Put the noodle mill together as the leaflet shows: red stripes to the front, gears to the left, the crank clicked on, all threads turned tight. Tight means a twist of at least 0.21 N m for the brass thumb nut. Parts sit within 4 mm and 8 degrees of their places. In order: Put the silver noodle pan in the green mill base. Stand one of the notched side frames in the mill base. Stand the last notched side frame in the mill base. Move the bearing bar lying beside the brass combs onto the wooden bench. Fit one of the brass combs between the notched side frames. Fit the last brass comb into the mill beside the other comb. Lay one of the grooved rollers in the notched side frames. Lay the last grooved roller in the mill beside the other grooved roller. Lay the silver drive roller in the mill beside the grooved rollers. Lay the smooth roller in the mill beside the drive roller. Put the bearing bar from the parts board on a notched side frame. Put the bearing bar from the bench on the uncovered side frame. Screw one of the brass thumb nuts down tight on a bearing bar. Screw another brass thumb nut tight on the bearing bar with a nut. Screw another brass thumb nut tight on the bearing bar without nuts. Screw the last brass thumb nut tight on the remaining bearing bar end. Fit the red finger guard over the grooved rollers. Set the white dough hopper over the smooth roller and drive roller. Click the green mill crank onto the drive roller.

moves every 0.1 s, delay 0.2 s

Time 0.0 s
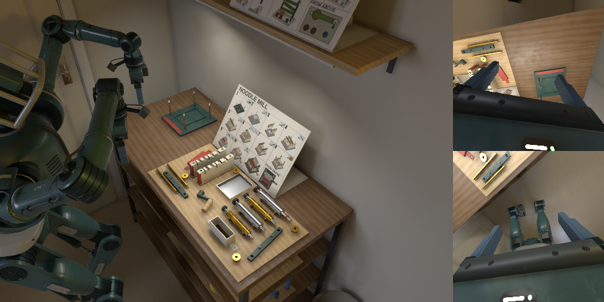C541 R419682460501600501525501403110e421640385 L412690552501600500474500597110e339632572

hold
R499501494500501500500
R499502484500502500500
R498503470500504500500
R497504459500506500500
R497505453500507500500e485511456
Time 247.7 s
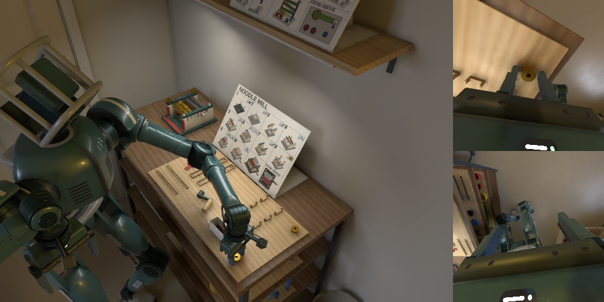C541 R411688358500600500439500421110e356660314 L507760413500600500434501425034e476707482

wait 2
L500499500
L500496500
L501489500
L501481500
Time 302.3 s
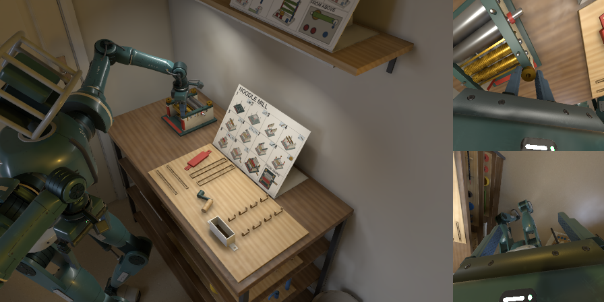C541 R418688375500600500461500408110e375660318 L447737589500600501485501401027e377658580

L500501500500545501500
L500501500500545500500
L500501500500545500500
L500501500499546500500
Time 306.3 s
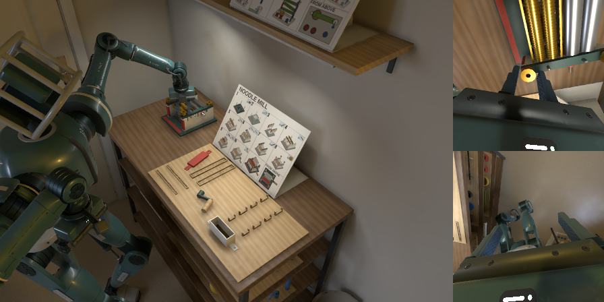C541 R418688375500600500461500408110e375660319 L447737589500600501596500529035e381650577

L500500500500450500500e504492496
L499500500500469500500
hold
hold
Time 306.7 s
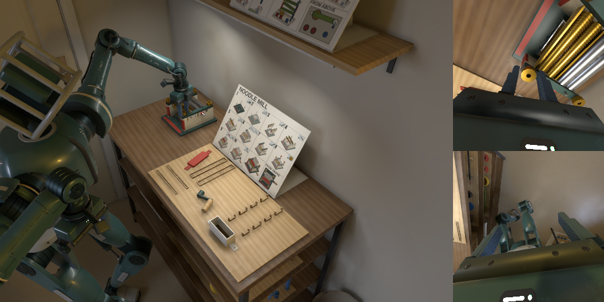C541 R418688375500600500461500408110e375660318 L447737589500600501546499589035e383646575

L500500500499500500500
hold
hold
L500500500500504500487
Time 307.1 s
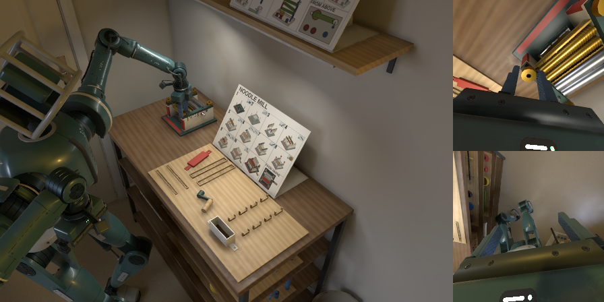C541 R418688375500600500461500408110e375660318 L447737589500600501537499593035e383645575

L501500500500520500500
L500500500500537500500
L500500500500545500500
L500500500501547500500
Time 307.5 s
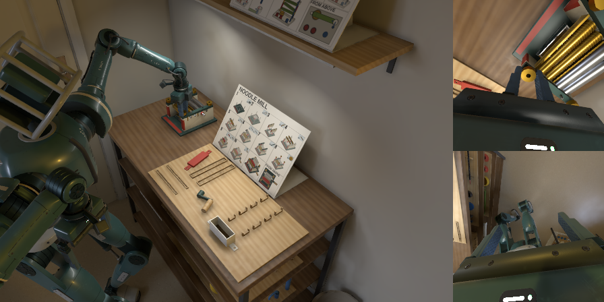C541 R418688375500600500461500408110e375660318 L447737589500600500556500583026e382647576

L500500500500547500500
L500500500500547500500
L500500500500547499500
L500500500500546500500
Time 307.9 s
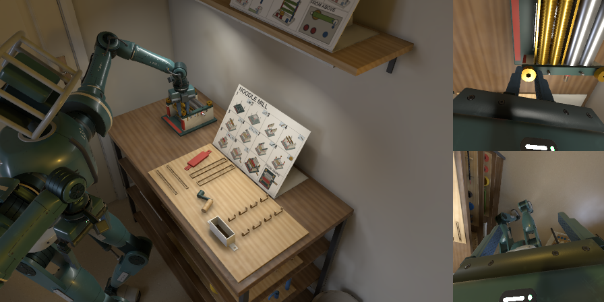C541 R418688375500600500461500408110e375660318 L447737589500600500594500535025e381650577

L500500500500546500500
L500500500500547500500
L500500500500547500500
L500500500500547500500
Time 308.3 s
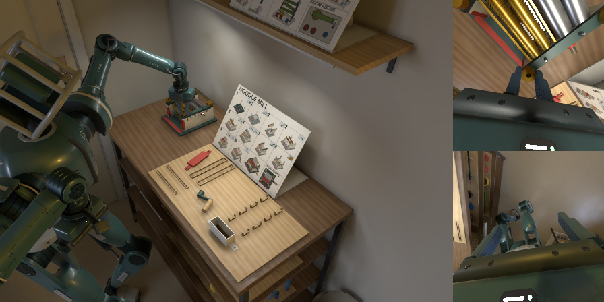C541 R418688375500600500461500408110e375660318 L447737589500600500594500465025e379653578

L500500500500547500500
L500500500500546500500
L501500500500547500500
L501500500500547500500
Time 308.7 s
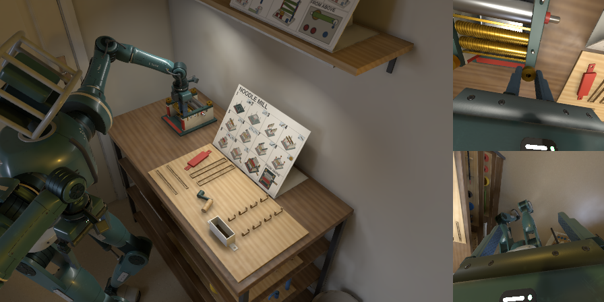C541 R418688375500600500461500408110e375660318 L447737589500600500548500412025e378655579

L501500500500546500500
L500500500500546500500
L500500500500547500500
L500500500500547500500
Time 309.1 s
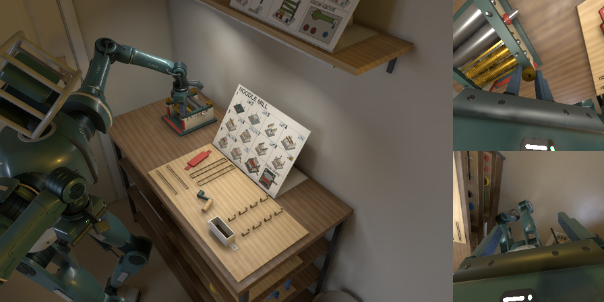C541 R418688375500600500461500408110e375660318 L447737589500600500470500404025e377657580

L500500500499547500500
L500500500499547500500
L500500499500547500500
L500500499500547500500
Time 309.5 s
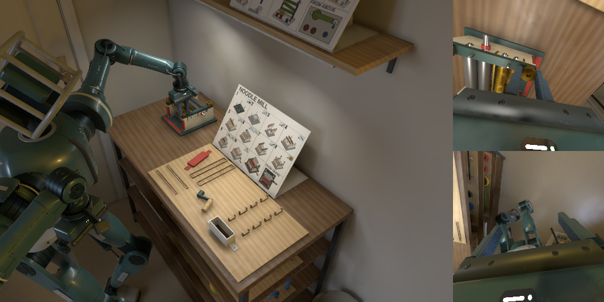C541 R418688375500600500461500408110e375660318 L447737589500600500420500440025e377658580

L500500499500547500500
L500500500500547500500
L500500500500546500500
L500500500500547500500
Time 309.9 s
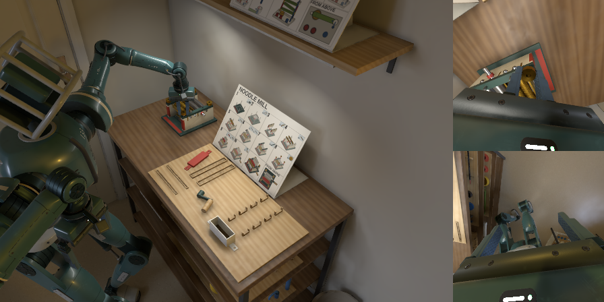C541 R418688375500600500461500408110e375660318 L447737589500600500400500508025e376659580

L500500500500547500500
L500500500500542500500
L500500500500525500500
hold
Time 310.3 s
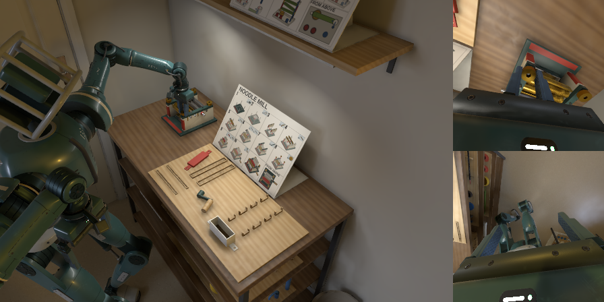C541 R418688375500600500461500408110e375660318 L447738589500600500430500571025e376661581

hold
L500500500500496500510
L500500500500477500500
L500500500500457500500
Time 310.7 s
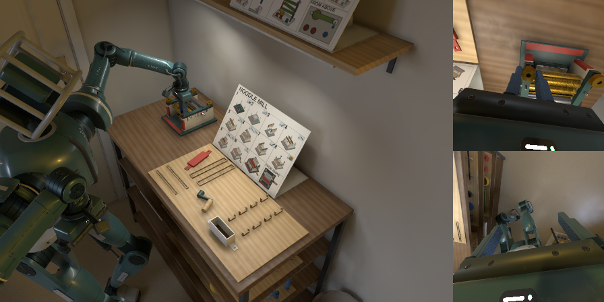C541 R418688375500600500461500408110e375660318 L447738589500600500447500585025e376661581

L500500500500448500500
L500500500500446500500
L500500500500446499500
L500500500500446499500
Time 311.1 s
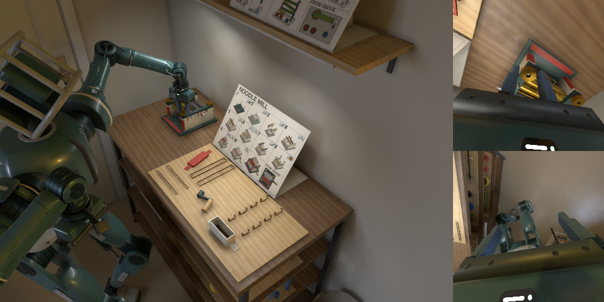C541 R418688375500600500461500408110e375660318 L447738589500600500411500545035e376660581

L500500500500447500500
L500500500499447500500e501499500
L500500500500446500500
L500500500500446500500
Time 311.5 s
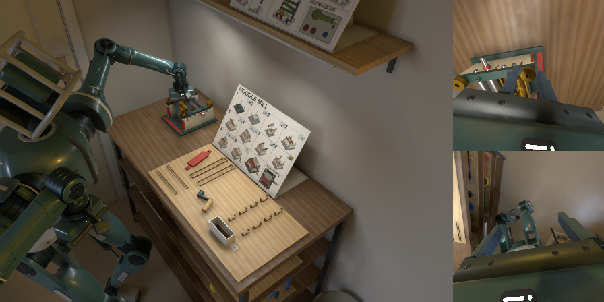C541 R418688375500600500461500408110e375660318 L447738589500600501406500466035e377657580

L500500500500447500500
L500500500500446500500
L500500500500446499500
L500500500500446499500
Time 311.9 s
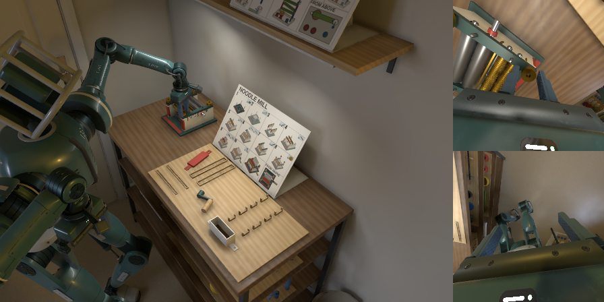C541 R418688375500600500461500408110e375660318 L447738589500600500462500408035e378656580

L500500500500447500500
L500500500500447500500
L500500500500446500500e503496498
L500500500500446500500
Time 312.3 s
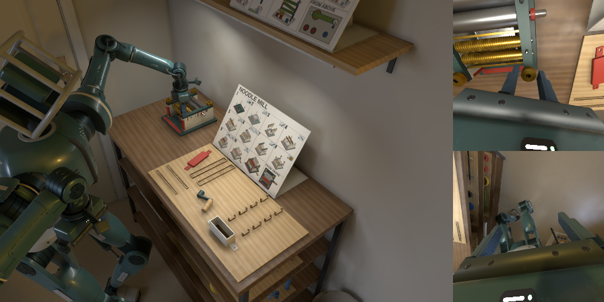C541 R418688375500600500461500408110e375660318 L447738589501600501541500409035e379653578

L500500500500446500500
L500499500500446500500
L500500500500446500500
L500500500500447500500
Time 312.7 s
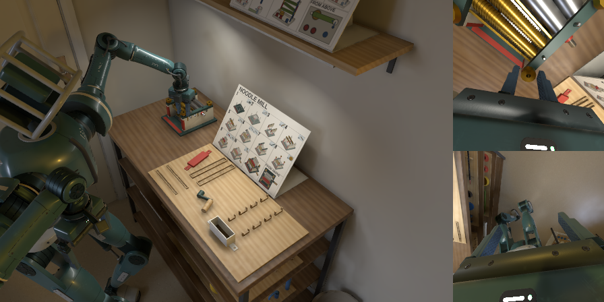C541 R418688375500600500461500408110e375660318 L447738589500600501595500469035e380650577

L500500500500447500500
L500500500500446500500
L500500500500446500500
L500500500500450500500
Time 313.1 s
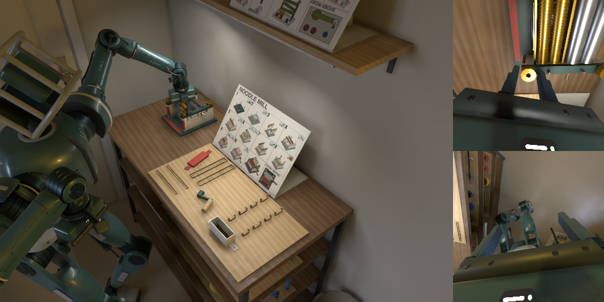C541 R418688375500600500461500408110e375660318 L447738589500600501588500548035e383646575

L500500500500470500500
L499500500500490500500
hold
L500500500
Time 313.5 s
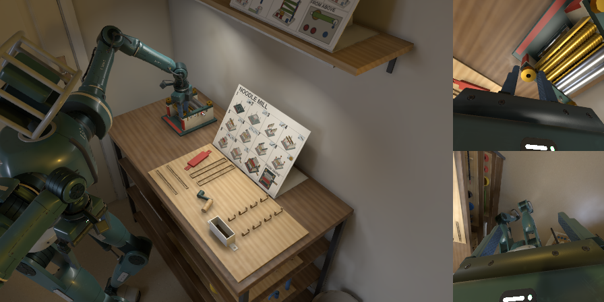C541 R418688375500600500461500408110e375660318 L447738589499600501539500592035e387641572

L500500500500504500487
L500500500500520500500
L500500500499537500500
L500500500499545500500
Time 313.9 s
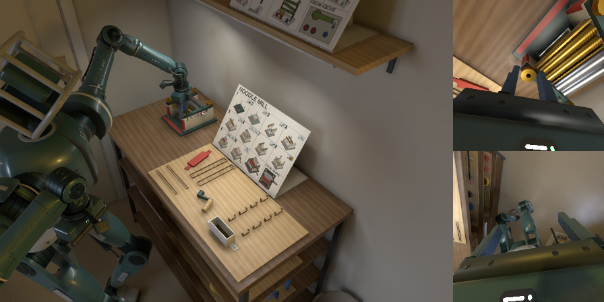C541 R418688375500600500461500408110e375660318 L447737589500600501539499592031e387641572

L500500499500547500500
L500500499500546500500
L500500499499546500500
L500500499499546500500
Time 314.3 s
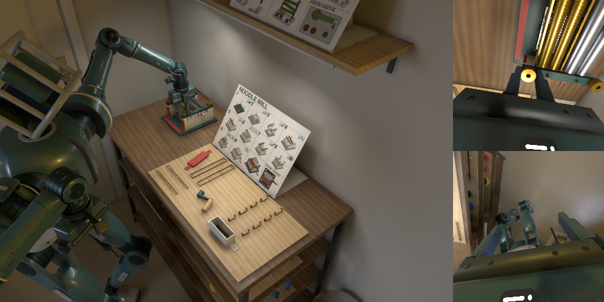C541 R418688375500600500461500408110e375660318 L447738589500600501586500551027e384645575

L500500499500546501500
L500500499500546501500
L500500500499547500500
L499500500499547500500
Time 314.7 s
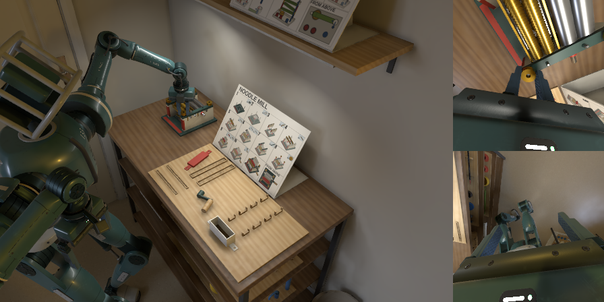C541 R418688375500600500461500408110e375660318 L447738589499600501599501484027e382649577

L499500500500546500500
L499500500500546501500
L499500500500546501500
L499500500499546500500
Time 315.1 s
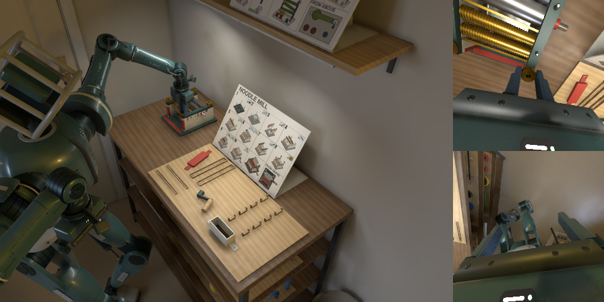C541 R418688375500600500461500408110e375660318 L447738589500600501564501423027e380652578

L499500500499546500500
L499500500500546501500
L499500500500546501500
L499500500500546500500
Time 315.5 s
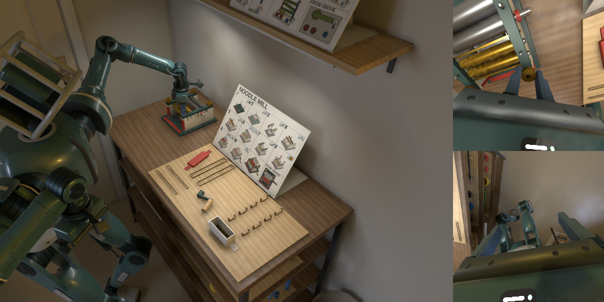C541 R418688375500600500461500408110e375660318 L447738589500600501499501400027e379655579

L500500500500546500500
L500500501500546501500
L500500501500546501500
L500500501499547500500
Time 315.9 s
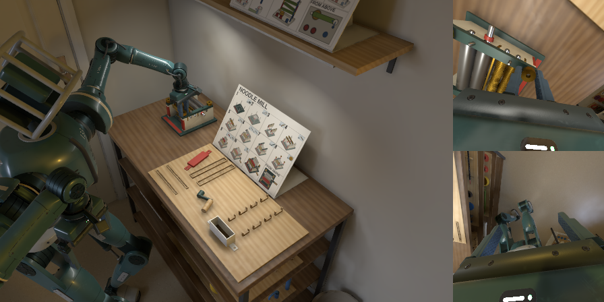C541 R418688375500600500461500408110e375660318 L447738589500600501434501425027e378656580

L500500501499547500500
L500500501500546500500
L500500501500546500500
L500500500500546500500
